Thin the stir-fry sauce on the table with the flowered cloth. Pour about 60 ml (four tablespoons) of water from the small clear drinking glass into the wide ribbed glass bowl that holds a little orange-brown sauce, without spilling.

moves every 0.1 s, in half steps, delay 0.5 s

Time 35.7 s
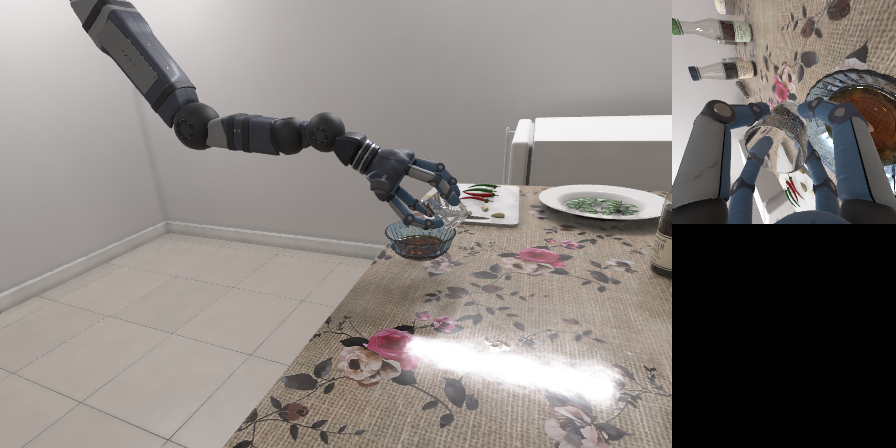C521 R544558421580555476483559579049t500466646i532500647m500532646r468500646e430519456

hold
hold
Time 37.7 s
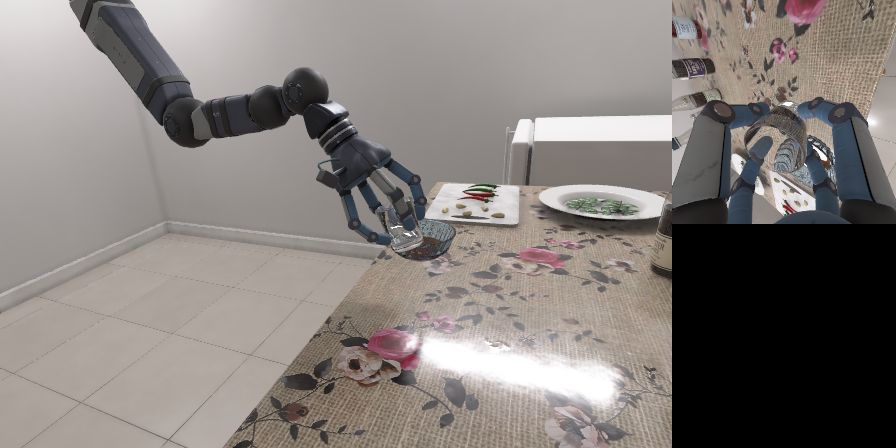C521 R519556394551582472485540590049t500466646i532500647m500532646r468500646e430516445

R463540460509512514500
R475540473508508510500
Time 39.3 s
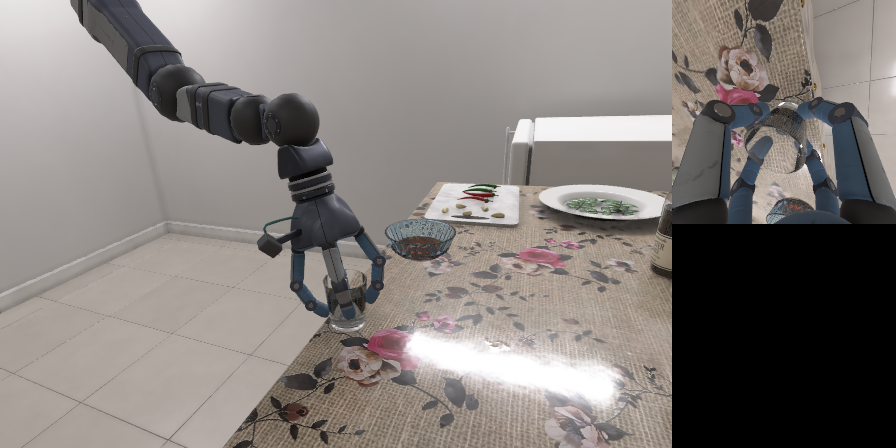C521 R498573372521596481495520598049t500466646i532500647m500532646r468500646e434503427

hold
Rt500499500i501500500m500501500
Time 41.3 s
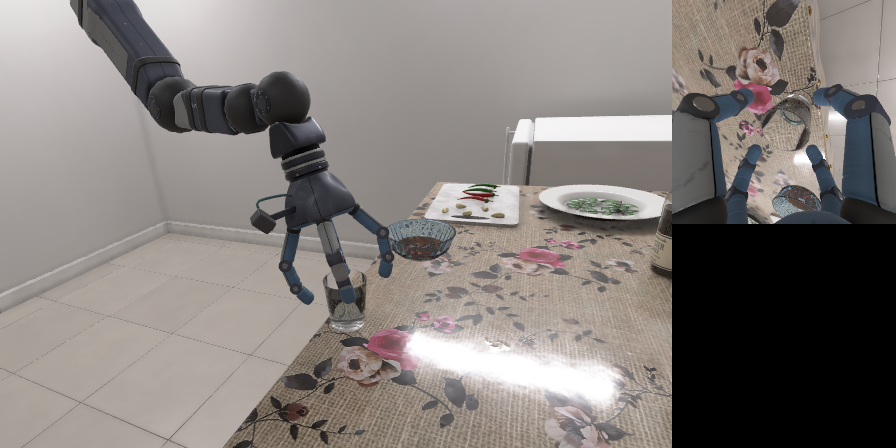C521 R498564372527593477496525597097t500443647i556500647m500556647r444500647e431507430

R483470515489500486500
R490482510491500492500
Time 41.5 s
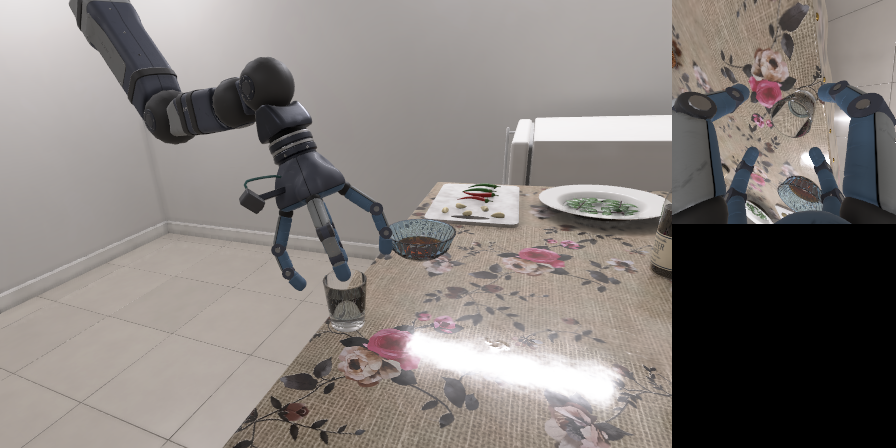C521 R497557373534589471499532595108t500438647i562500647m500562647r438500647e427512433

hold
hold
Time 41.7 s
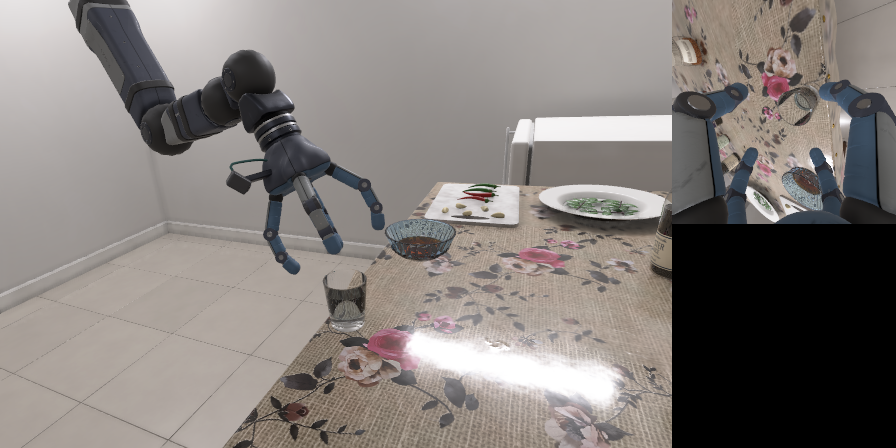C521 R494550375542583464502539592109t500437647i563500647m500562647r437500647e422518438

R502500498500500500500
R500500500
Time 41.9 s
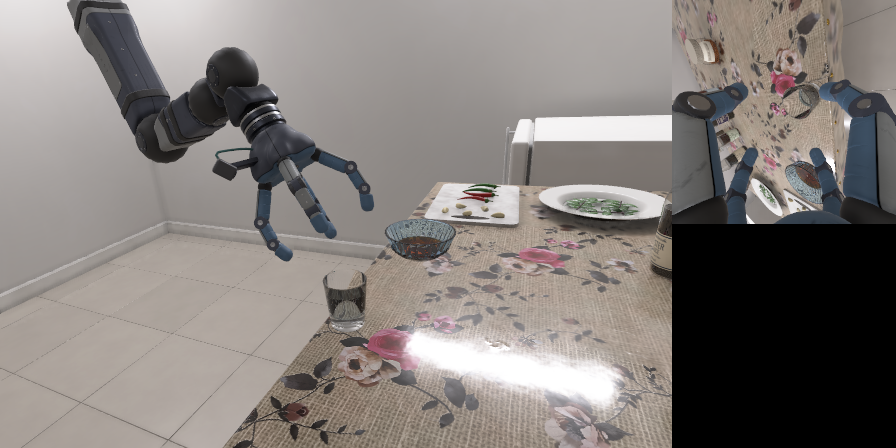C521 R492546377547578459505544590109t500437647i563500647m500562647r437500647e417522442

hold
hold
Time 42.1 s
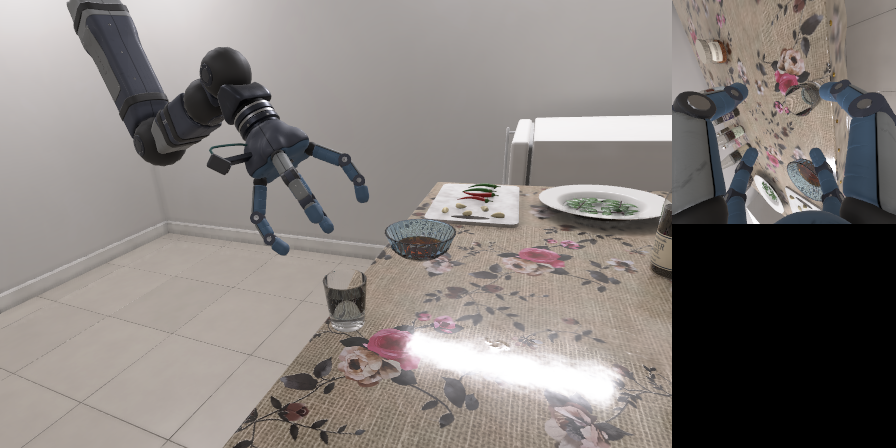C521 R491544378549576458506546589109t500437647i563500647m500562647r437500647e415524444

hold
hold
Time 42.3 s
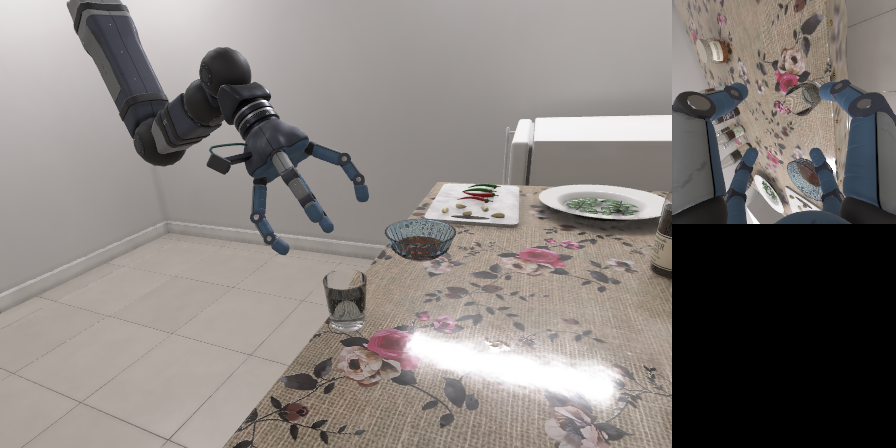C521 R491544378549576458505546589109t500437647i563500647m500562647r437500647e414524445

hold
hold
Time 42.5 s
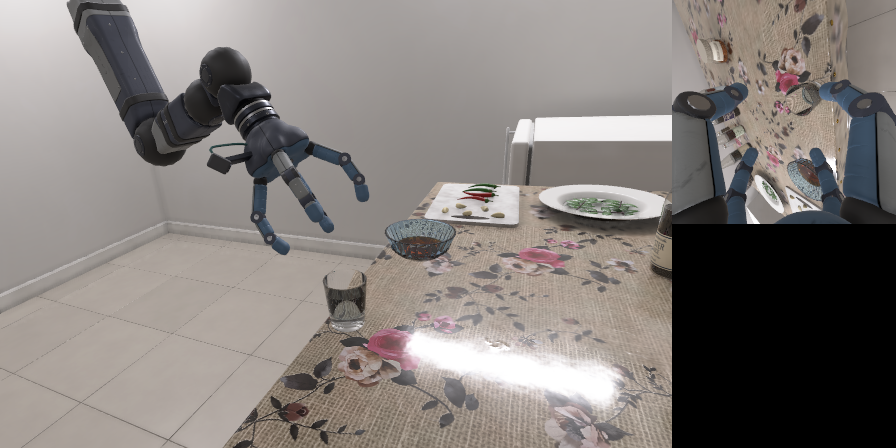C521 R491544378549576458505546589109t500437647i563500647m500562647r437500647e414524445

hold
hold
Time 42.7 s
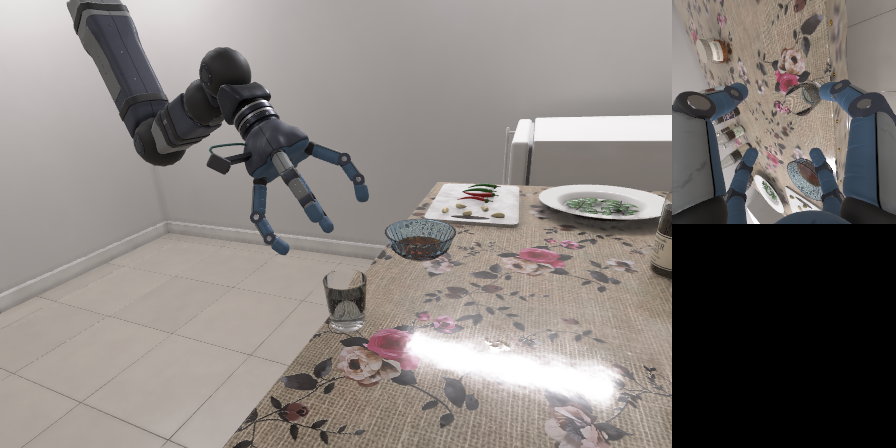C521 R491544378549576458505546589109t500437647i563500647m500562647r437500647e414524445

hold
hold
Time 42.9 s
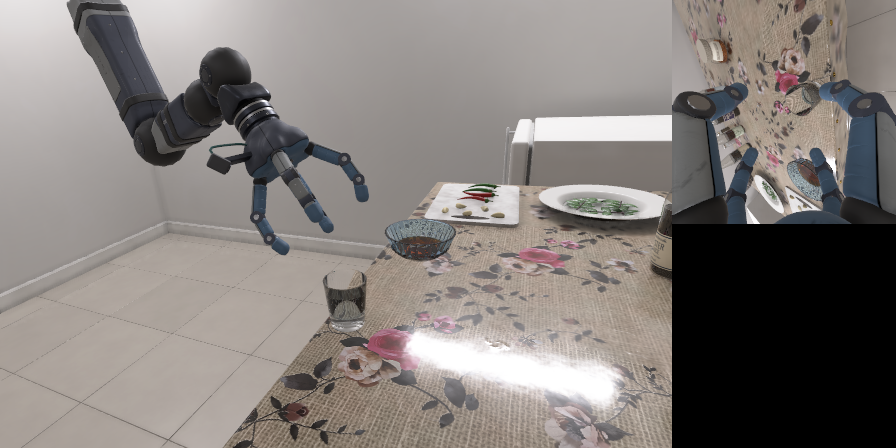C521 R491544378549576458505546589109t500437647i563500647m500562647r437500647e414524445

hold
hold
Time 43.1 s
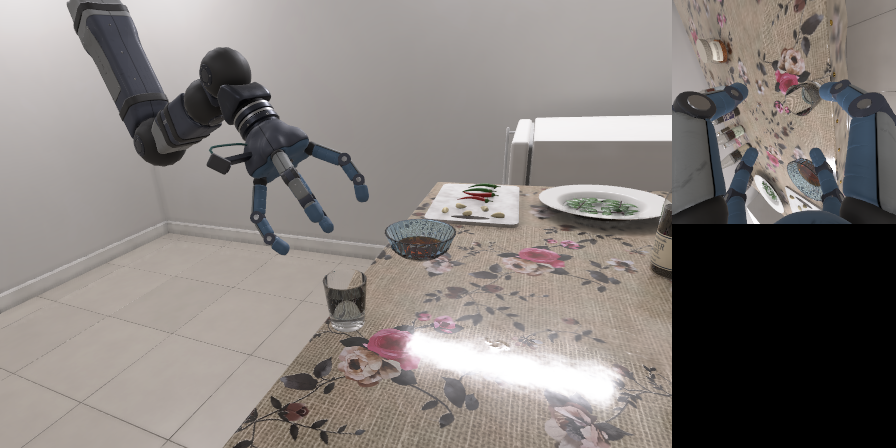C521 R491544378549576458505546589109t500437647i563500647m500562647r437500647e414524445

hold
hold
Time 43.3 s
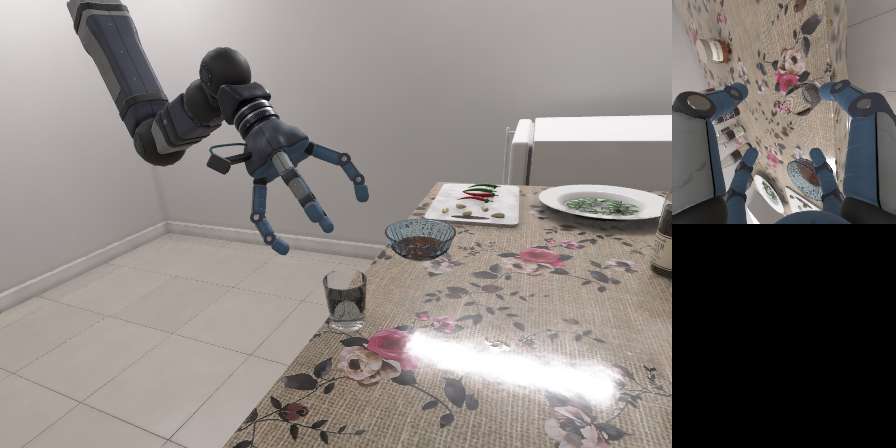C521 R491544378549576458505546589109t500437647i563500647m500562647r437500647e414524445

hold
hold
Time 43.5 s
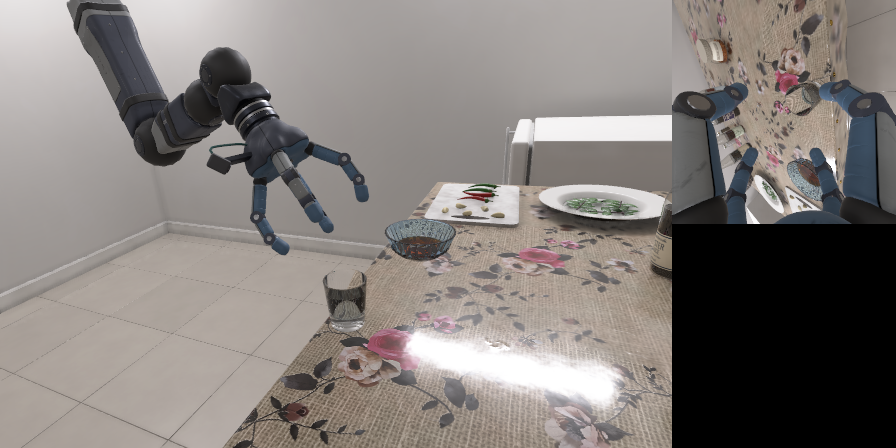C521 R491544378549576458505546589109t500437647i563500647m500562647r437500647e414524445

done
